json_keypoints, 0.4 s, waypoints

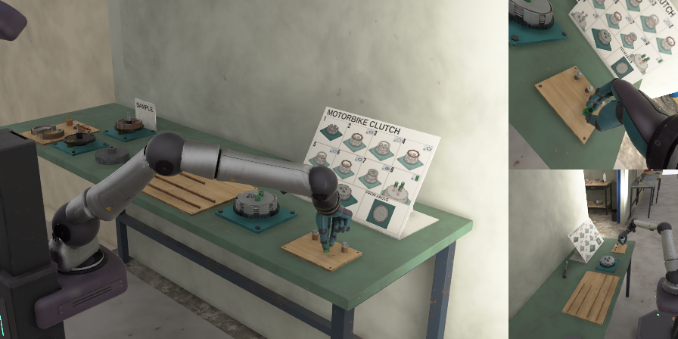R 511 -442 44, 0 0 -100, 94 34 0, 10, tips 15 33 124, 24 58 126, 7 57 125, -10 41 59, -22 41 53. Base. Camera -635 -1314 787, 66 66 -36, 70 -71 0
{"arm": {"points": [510.8, -442.3, 163.9, 497.0, -447.1, 43.8, 525.0, -437.1, 43.9], "thumb": [14.6, 32.7, 124.0], "index": [23.6, 58.0, 125.9], "middle": [6.5, 56.9, 124.9], "ring": [-9.8, 41.4, 59.2], "little": [-21.6, 41.0, 53.2]}, "base": [0.0, 0.0, 0.000]}

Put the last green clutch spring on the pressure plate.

{"arm": {"points": [520.4, -379.6, 210.1, 511.4, -383.1, 90.1, 530.0, -375.7, 90.1], "thumb": [15.8, 37.5, 122.8], "index": [22.7, 53.3, 124.5], "middle": [6.5, 56.2, 124.2], "ring": [-9.9, 41.0, 59.7], "little": [-21.4, 41.0, 53.1]}, "base": [-0.1, 0.0, 0.000]}
